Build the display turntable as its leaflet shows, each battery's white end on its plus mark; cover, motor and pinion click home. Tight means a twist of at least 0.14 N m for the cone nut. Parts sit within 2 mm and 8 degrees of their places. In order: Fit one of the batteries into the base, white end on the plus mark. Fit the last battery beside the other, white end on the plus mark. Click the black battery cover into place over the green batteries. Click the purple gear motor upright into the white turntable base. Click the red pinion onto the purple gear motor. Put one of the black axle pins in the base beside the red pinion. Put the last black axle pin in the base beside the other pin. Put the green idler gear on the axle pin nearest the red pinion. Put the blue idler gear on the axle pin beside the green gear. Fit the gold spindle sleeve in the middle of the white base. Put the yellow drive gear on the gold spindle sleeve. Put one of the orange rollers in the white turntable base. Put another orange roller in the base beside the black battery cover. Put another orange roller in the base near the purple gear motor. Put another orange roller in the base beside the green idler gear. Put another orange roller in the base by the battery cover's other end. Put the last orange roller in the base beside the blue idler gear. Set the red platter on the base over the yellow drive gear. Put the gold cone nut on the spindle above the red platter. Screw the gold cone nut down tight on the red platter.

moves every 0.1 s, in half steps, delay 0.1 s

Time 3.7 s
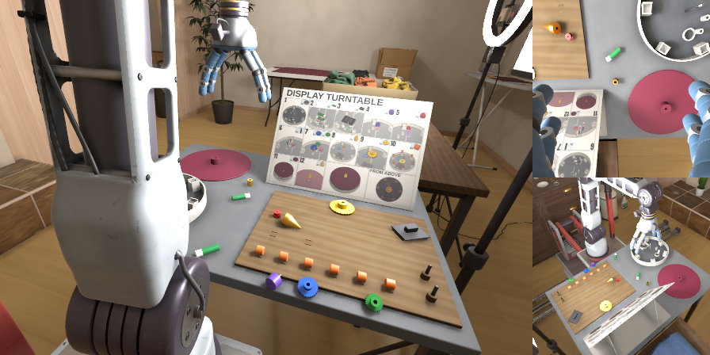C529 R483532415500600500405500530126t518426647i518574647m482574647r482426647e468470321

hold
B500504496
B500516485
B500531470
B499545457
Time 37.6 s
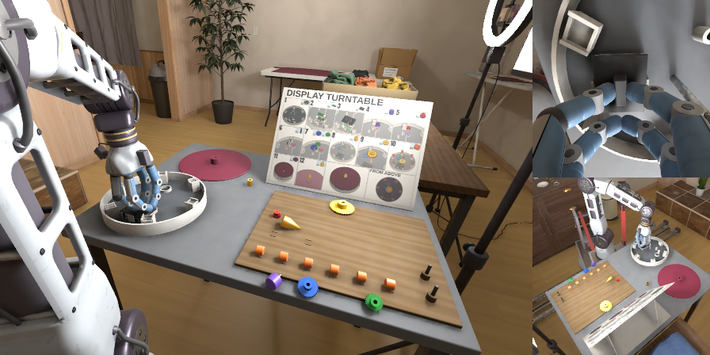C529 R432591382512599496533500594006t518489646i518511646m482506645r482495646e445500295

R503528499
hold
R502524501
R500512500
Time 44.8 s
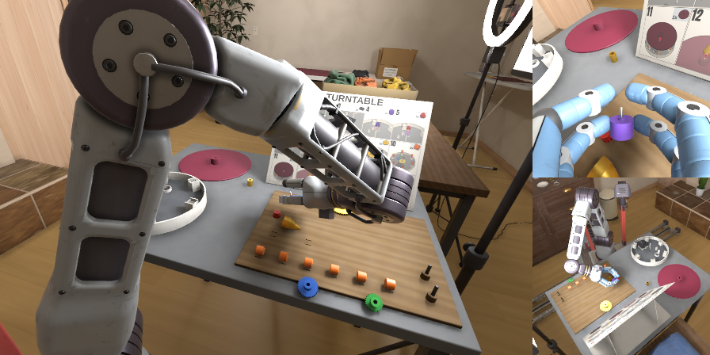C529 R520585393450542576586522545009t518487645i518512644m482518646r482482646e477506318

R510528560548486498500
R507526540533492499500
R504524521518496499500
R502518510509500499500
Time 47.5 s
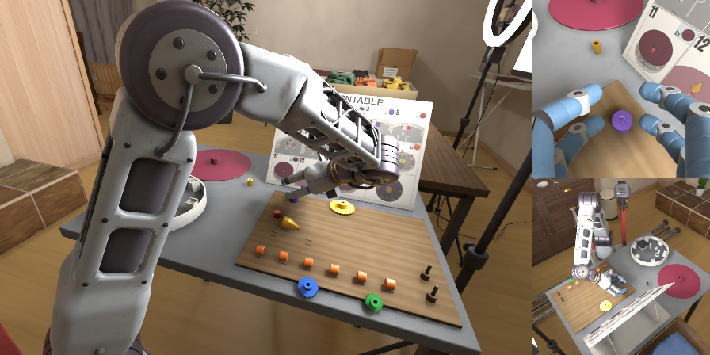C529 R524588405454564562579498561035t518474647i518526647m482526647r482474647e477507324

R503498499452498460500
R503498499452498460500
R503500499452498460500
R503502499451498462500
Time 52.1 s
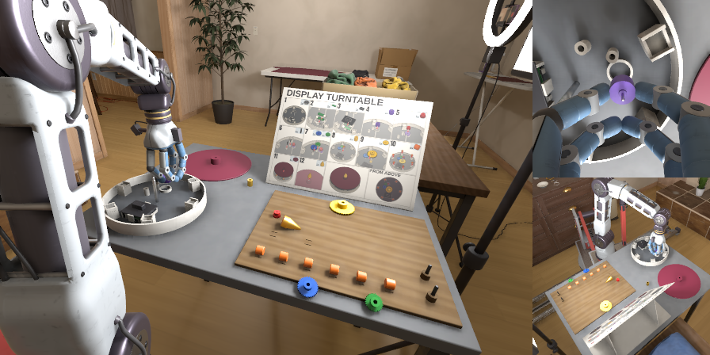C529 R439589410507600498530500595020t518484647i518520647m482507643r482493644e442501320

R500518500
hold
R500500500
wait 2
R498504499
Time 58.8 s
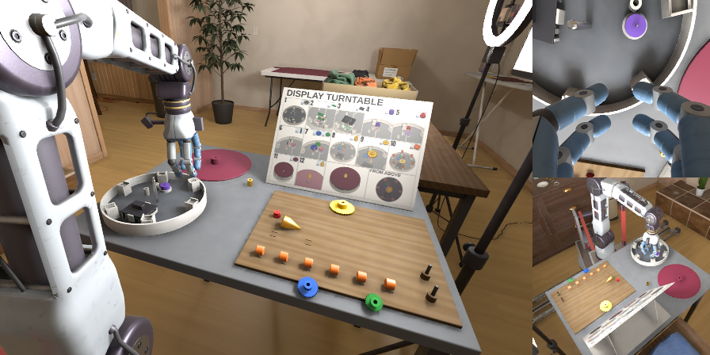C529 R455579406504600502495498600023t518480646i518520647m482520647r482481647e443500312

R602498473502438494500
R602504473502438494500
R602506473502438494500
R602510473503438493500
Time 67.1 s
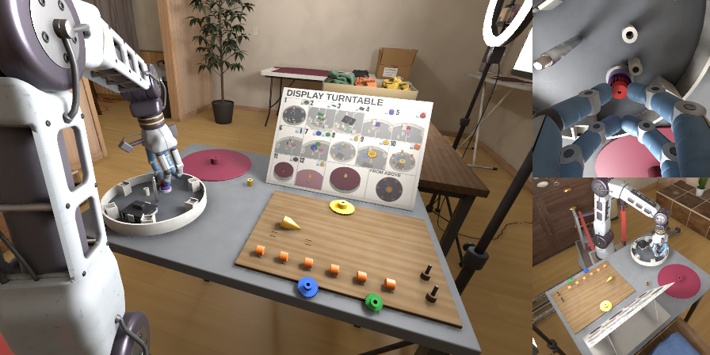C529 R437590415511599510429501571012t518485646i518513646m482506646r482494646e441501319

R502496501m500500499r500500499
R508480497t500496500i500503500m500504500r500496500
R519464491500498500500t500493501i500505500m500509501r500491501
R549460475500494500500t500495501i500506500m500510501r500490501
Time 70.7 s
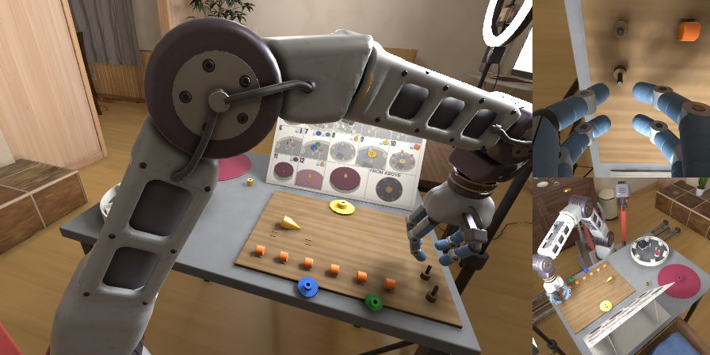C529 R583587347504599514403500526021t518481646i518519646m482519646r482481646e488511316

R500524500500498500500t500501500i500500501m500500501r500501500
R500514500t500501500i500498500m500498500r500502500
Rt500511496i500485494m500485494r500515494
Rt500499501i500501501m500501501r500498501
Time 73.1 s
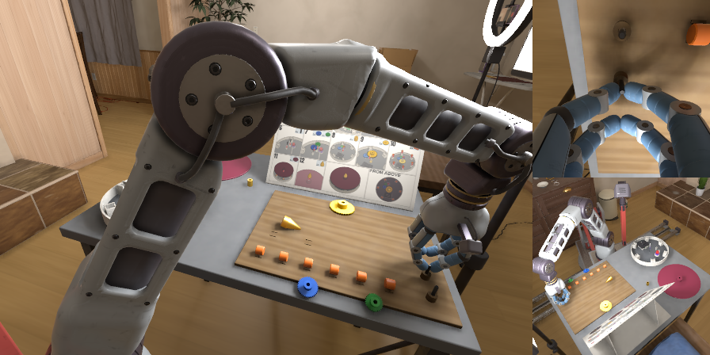C529 R583592347504599514403500525001t518493647i518510647m482505646r482493646e489511317

R490462502500498500500
R461452516500490500500
R424454531498480499500
R398462542498474499500
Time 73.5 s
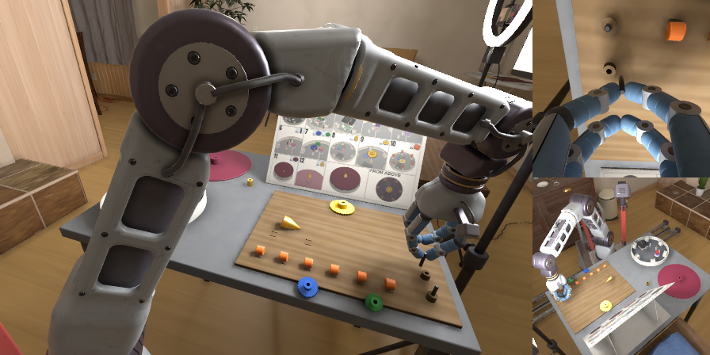C529 R577584350503599514402500520001t518493647i518510647m482505646r482493646e486510316

R390474545497472501500
R388482546497470501500
R385484547497470501500
R385486547497470501500
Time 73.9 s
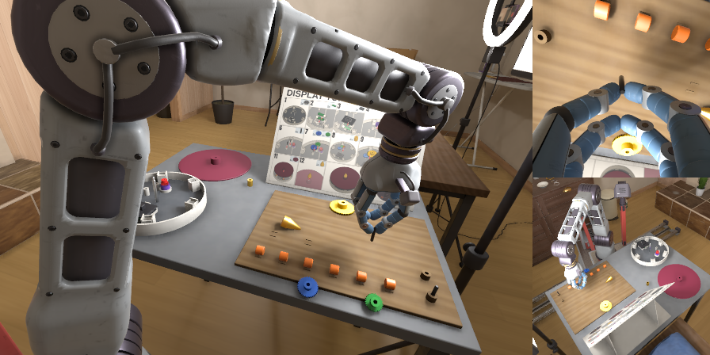C529 R553579359501599513400501499001t518493647i518510647m482505646r482493646e468504315

R387490548499470502500
R388490546499470502500
R386492546499470502500
R385494547499470502500
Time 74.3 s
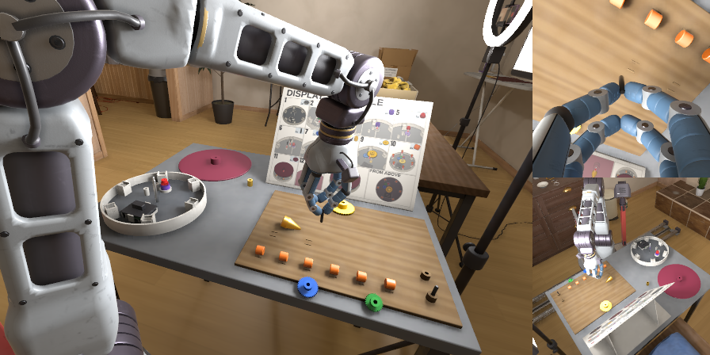C529 R532577368498599511402501480001t518493647i518510647m482505646r482493646e453501312

R387494548499470502500
R387494548499470502500
R387496548501470503500
R387498548501470503500
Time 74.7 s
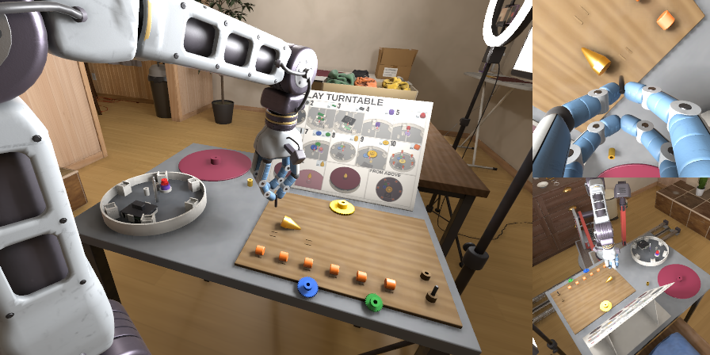C529 R507575379496599509409500459001t518493647i518510647m482505646r482493646e443500306

R387498548501470503500
R387500548501470503500
R384500549501470503500
R386502550503470503500
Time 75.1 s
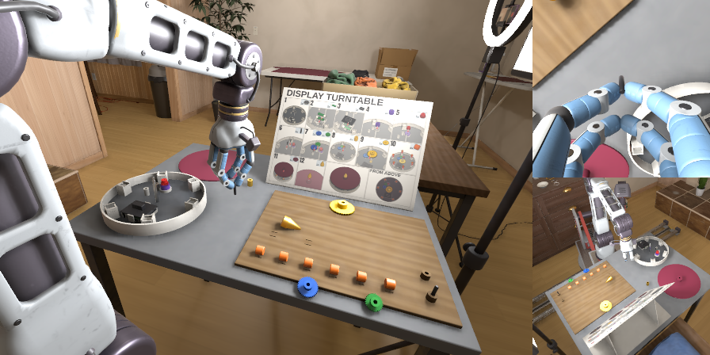C529 R480575390493599508422500437001t518493647i518510647m482505646r482493646e441500301

R386504550503470503500
R386504550503470503500
R386506550501470503500
R386508550500472504500
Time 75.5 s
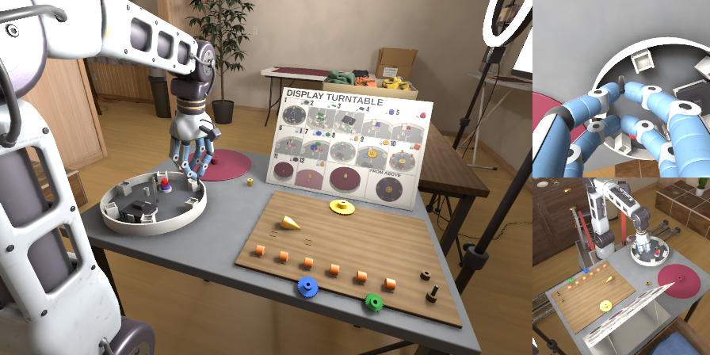C529 R455576400491599507438500421001t518493647i518510647m482505646r482493646e442500303

R386512550502472505500
R390516550503472503500
R398524547503472503500
R427534535503480503500
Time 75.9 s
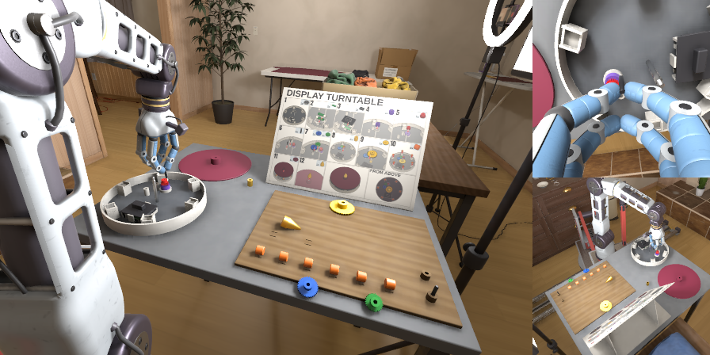C529 R431579410488599505456500410001t518493647i518510647m482505646r482493646e443500311

R464540520
R488528508501498503500
hold
hold
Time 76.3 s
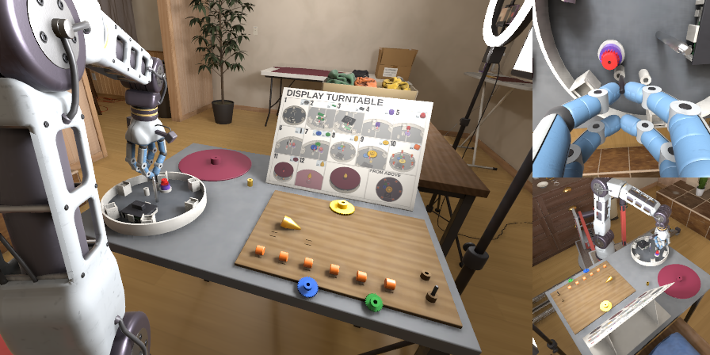C529 R423585414486599505462500407001t518493647i518510647m482505646r482493646e441501318

R502500501
hold
hold
R502500501
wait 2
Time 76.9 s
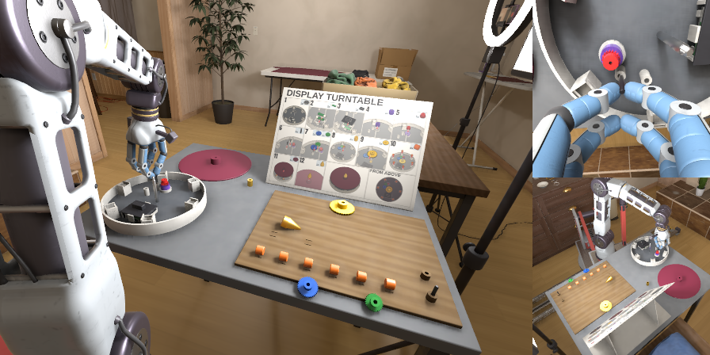C529 R424585414486599506462500407001t518493647i518510647m482505646r482493646e441501318

hold
R499502502498500499500
R500506504496500500500
R500510504496500500500
R501510503
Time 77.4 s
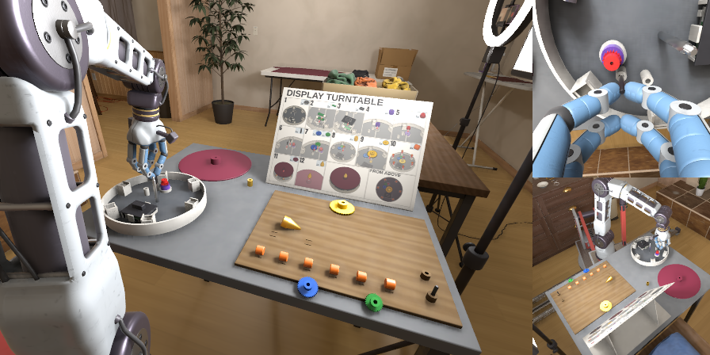C529 R424586414486599504462498407001t518493647i518510647m482505646r482493646e441501319

R500510500
R500510500
R500510500
R500510500
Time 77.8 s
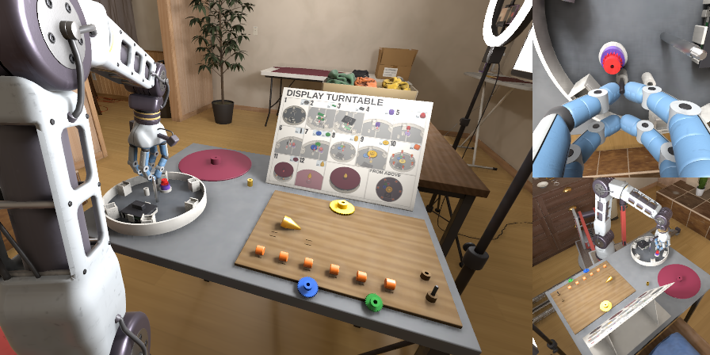C529 R424588414486599503462498407001t518493647i518510647m482505646r482493646e441501321

R500510500
R500510500
R500508500
hold
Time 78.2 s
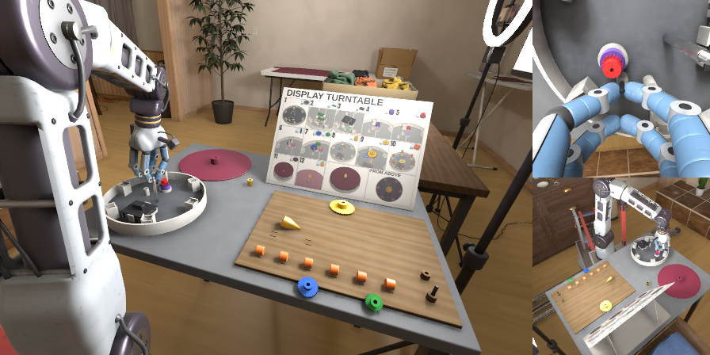C529 R424590414486599503462498407001t518493647i518510647m482505646r482493646e441501321

hold
R500500500t500503499i500495499m500497499r500503499
Rt500501500i500499500m500499500r500501500
R500500500t500499500i500501500m500501500r500499500
hold
Rt500499500i500501500m500501500r500499500
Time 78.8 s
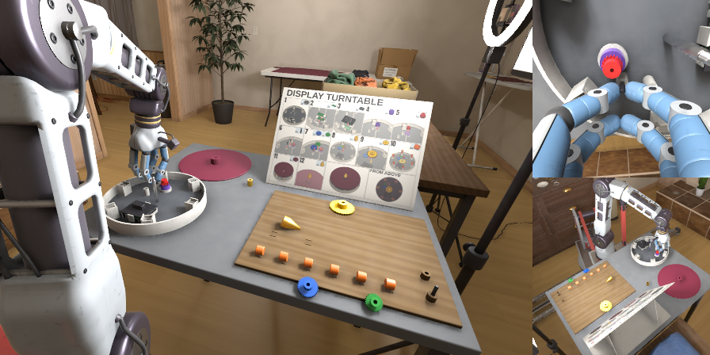C529 R424590414486599503462498407003t518492648i518511648m482506647r482492647e441501321

R500496500t500499500i500501500m500501500r500499500
R500476500t500496500i500504500m500504500r500496500
R508454497500502500500t500492499i500507499m500508500r500492500
R539450479498512499500i500505499m500508500r500493500
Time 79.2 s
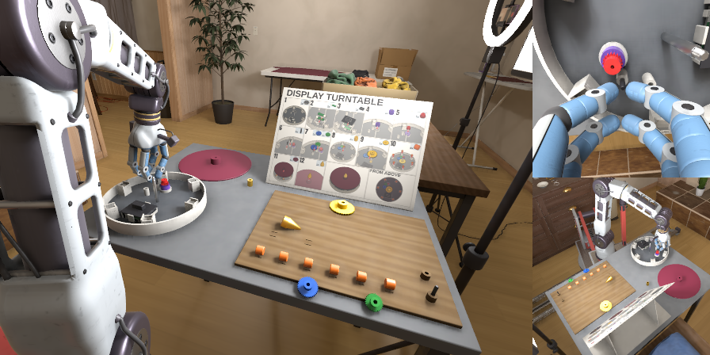C529 R424588414486599503462498407006t518490647i518513648m482508647r482491647e441501321

R577458461496522498500i500502499r500496500
R600468448499528497500t500499500
R607480445499530497500i500499500
R611488442497530497500m500501500
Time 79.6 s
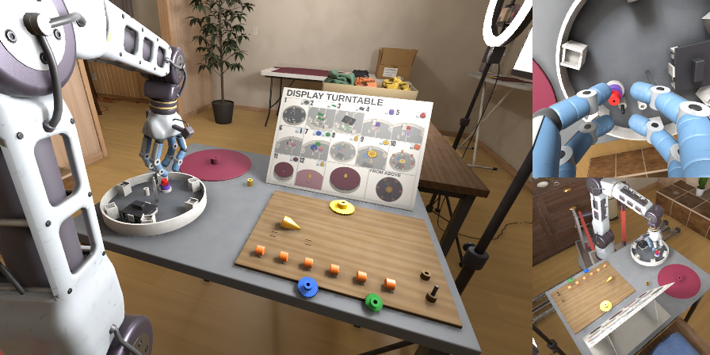C529 R441578406488599505448497415017t518484647i518517646m482515647r482484647e443500311

R613492443497532497500
R613494443497532497500
R613494443500532496500
R613496443500532496500
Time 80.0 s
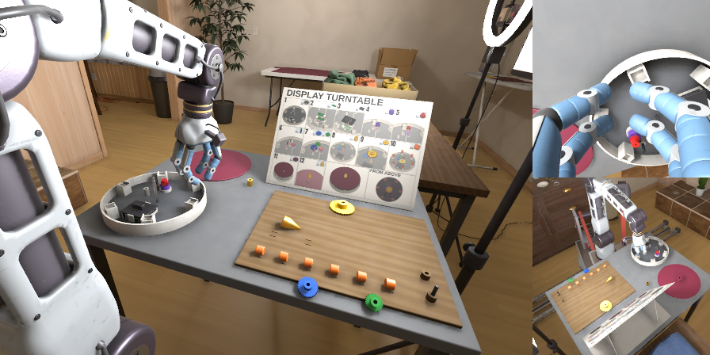C529 R465577394490599506429497429016t518484647i518516647m482516647r482484647e442500301

R613498443499532497500
R613498443499532497500
R613500443500532496500
R614500444500532496500
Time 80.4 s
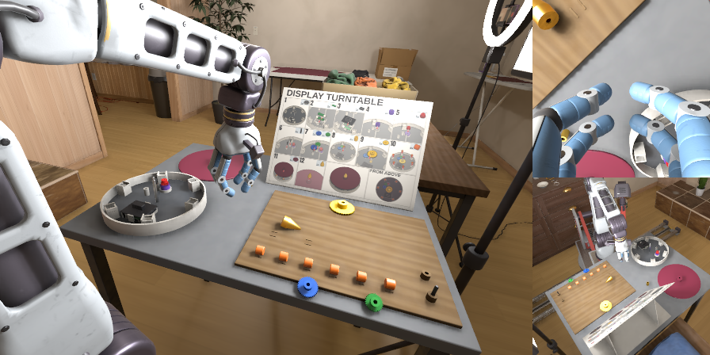C529 R485576383492599508416498446016t518484647i518516647m482516647r482484647e439500299

R614502444499532497500
R614502444499532497500
R614504444499532497500
R614504444499532497500
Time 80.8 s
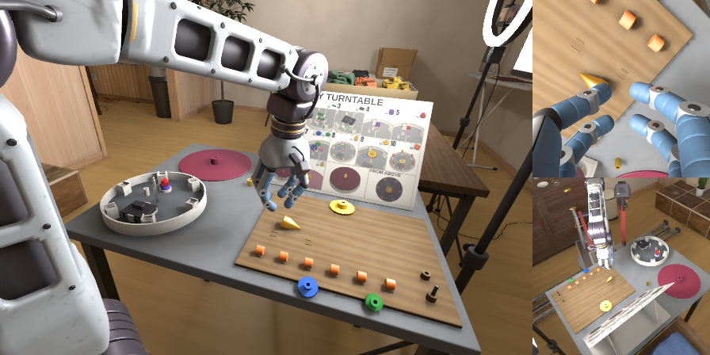C529 R513576369496599510405499469016t518484647i518516647m482516647r482484647e441500303

R614506445501532498500
R614506445502532496500
R614508444502530496500
R614510444501530498500
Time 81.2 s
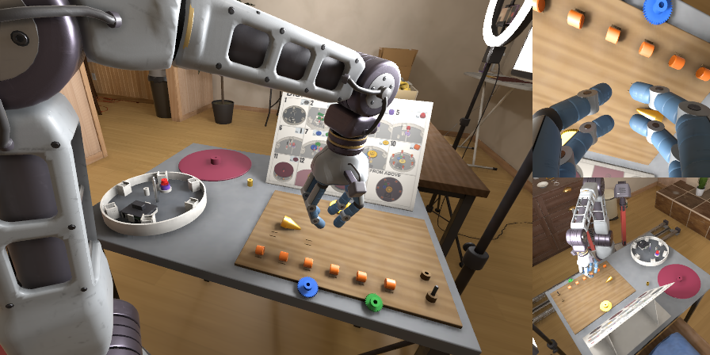C529 R537577357499599512400500492016t518484647i518516647m482516647r482484647e450500309

R614512444501532498500
R613514443503532499500
R612516445503532499500
R606520449503530499500
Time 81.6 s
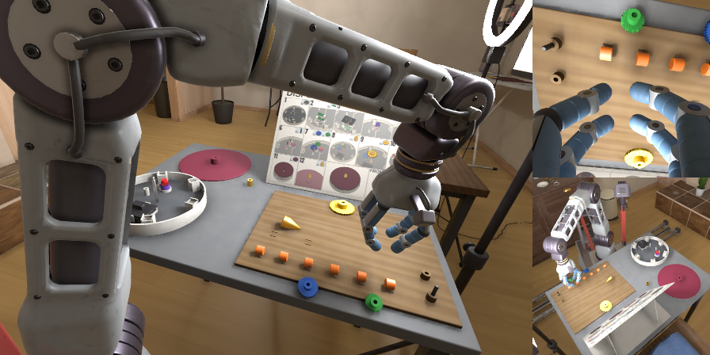C529 R558579346501599513401500512016t518484647i518516647m482516647r482484647e466503312

R593524454503526499500
R566528467501518498500
R541526480501512498500
R518514492
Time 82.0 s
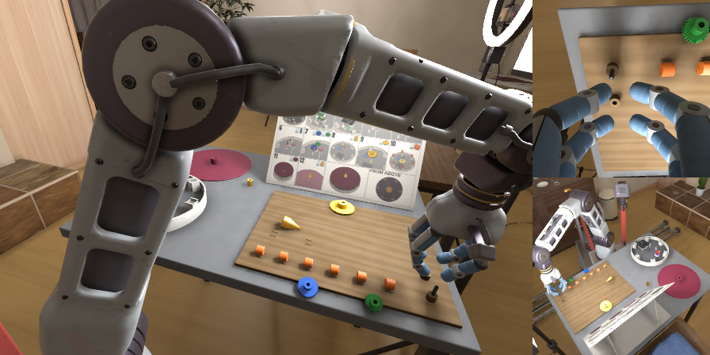C529 R578585336504599514405499532016t518484647i518516647m482516647r482484647e482508312

hold
R500500500
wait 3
R498500499
hold
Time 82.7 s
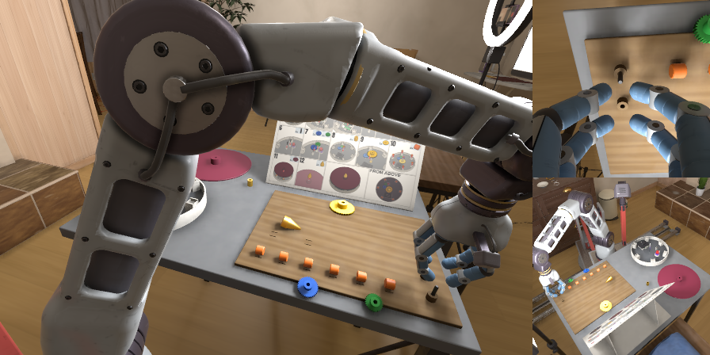C529 R579586335505599514406500533016t518484647i518516647m482516647r482484647e483508312

hold
hold
R500512500
R502522501
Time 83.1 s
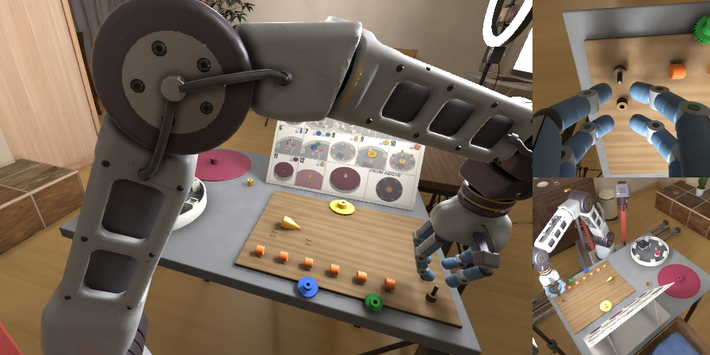C529 R579586335505599514406500533016t518484647i518516647m482516647r482484647e483508312

R502528501
R500524500
R500514500
hold
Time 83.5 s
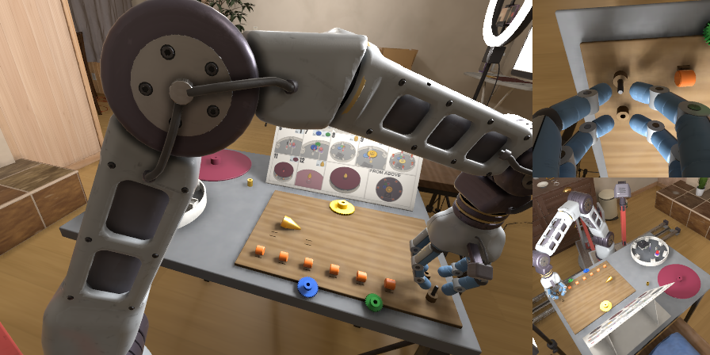C529 R579592335505599514406500533016t518484647i518516647m482516647r482484647e484509312

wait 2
Rt500504500i500497500m500496500r500503500
Rt500505500i500495500m500495500r500505500
Rt500505500i500495500m500495500
Rt500505500i500495500m500495500r500505500
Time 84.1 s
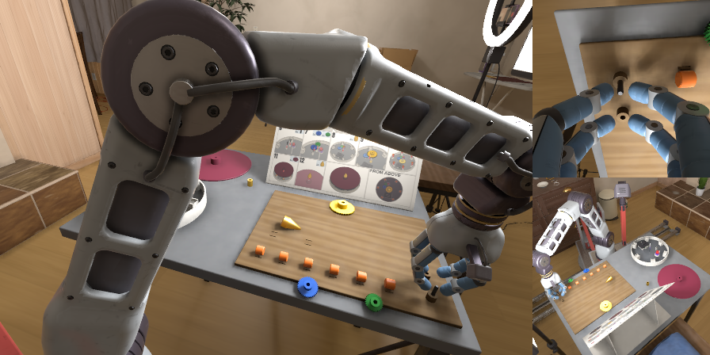C529 R579592335505599514406500533013t518486647i518515647m482515647r482485647e484509312

Rt500505500i500495500m500495500r500505500
Rt500505500i500495500m500495500r500505500
Rt500500499i500499500m500495500r500505500
Rt500503498i500495497m500496498r500503498
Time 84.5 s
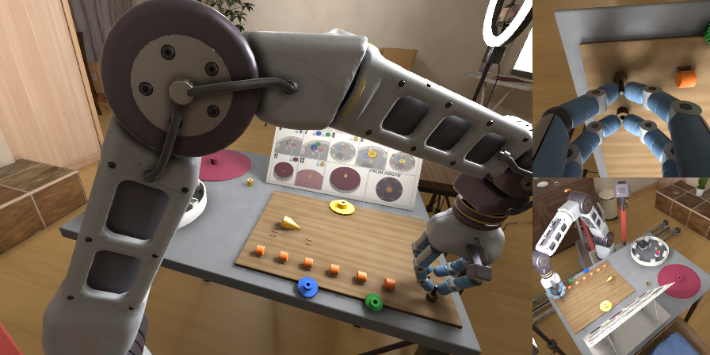C529 R579592335505599514406500533003t518491647i518510647m482508647r482492647e484509312

Rt500504497i500493496m500496497r500504497
Rt500506498i500493497m500495497r500504497
Ri500494498m500496498
Rt500505499
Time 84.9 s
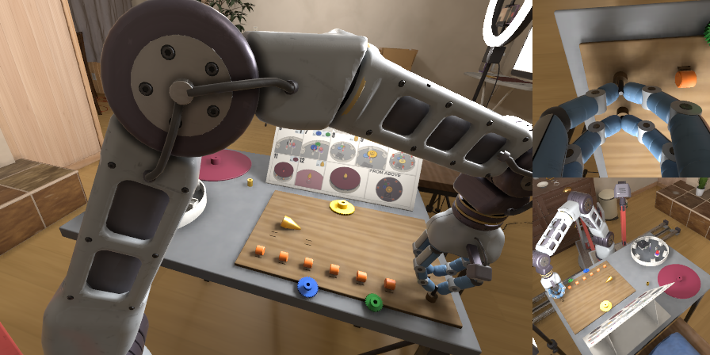C529 R579592335505599514406500533002t518491646i518509646m482506646r482493646e484509312

hold
hold
hold
R497478501
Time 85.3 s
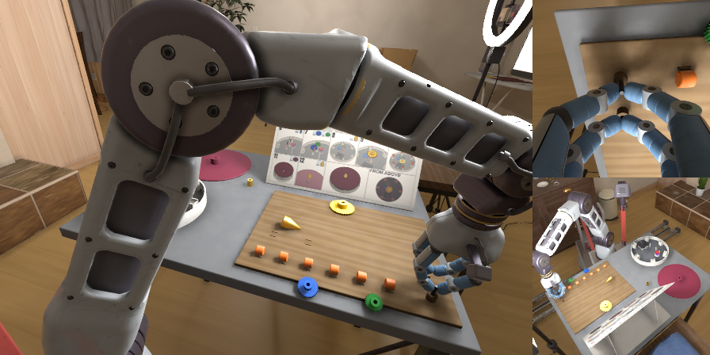C529 R579592335505599514406500533002t518492647i518510647m482506646r482493646e484509312

R490454504
R460440518498494499500
R427442535497490501500
R404450544499488502500
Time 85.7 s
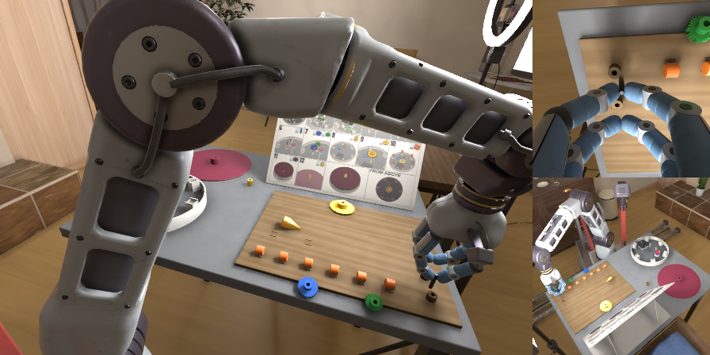C529 R576584337505599514405500532002t518492647i518510647m482506646r482493646e480507312

R395464549500486500500
R390472552500486500500
R390476552499486502500
R390480552501486503500
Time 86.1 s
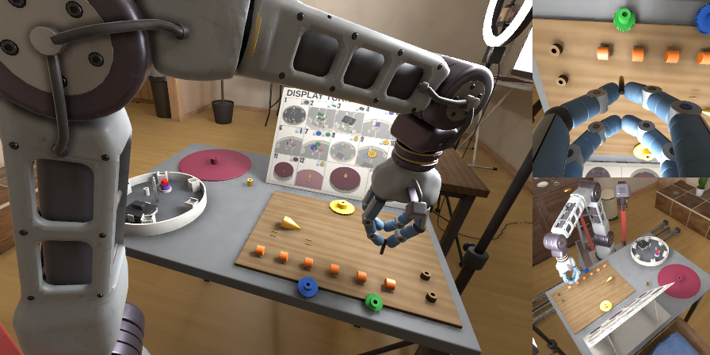C529 R557576346504599513403501523002t518492647i518510647m482506646r482493646e461502311

R390484552501486503500
R388486551499486502500
R387488553500484500500
R389488553502484501500
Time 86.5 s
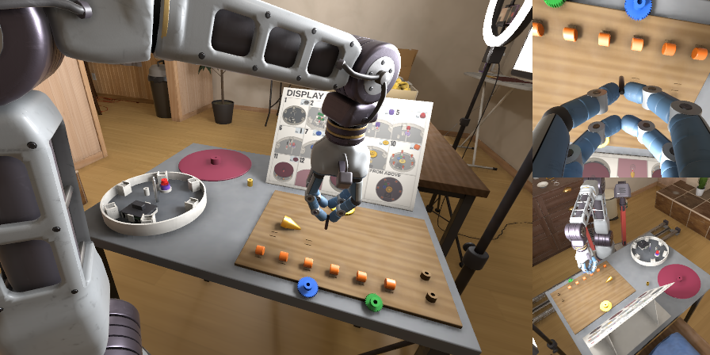C529 R533572357502599513401500513002t518492647i518510647m482506646r482493646e445500306

R390490552501486503500
R390492552501486503500
R389492553501486503500
R388494555501486503500
